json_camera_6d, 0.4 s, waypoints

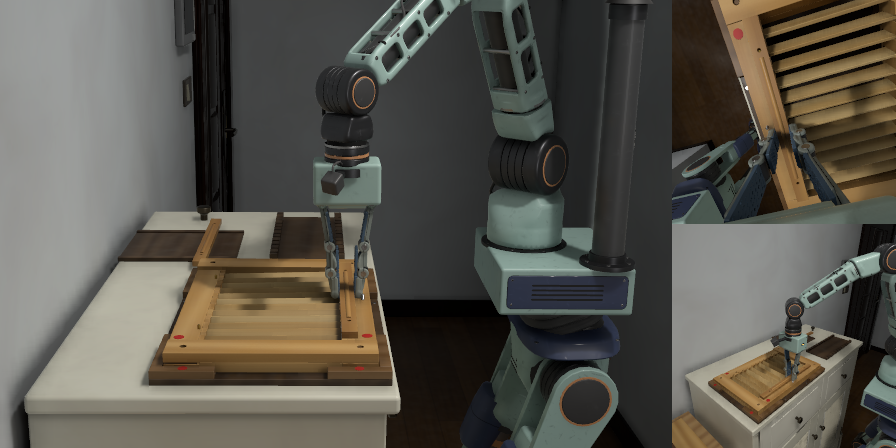R 16 85 1388, 0 97 26, -100 1 -1, 20. Base. Camera 480, 1 -97 -25
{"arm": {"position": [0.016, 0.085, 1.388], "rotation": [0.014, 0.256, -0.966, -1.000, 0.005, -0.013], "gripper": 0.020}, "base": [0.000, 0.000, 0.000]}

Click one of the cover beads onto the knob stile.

{"arm": {"position": [0.016, 0.089, 1.388], "rotation": [0.014, 0.250, -0.968, -1.000, -0.001, -0.014], "gripper": 0.035}, "base": [0.000, 0.000, 0.000]}
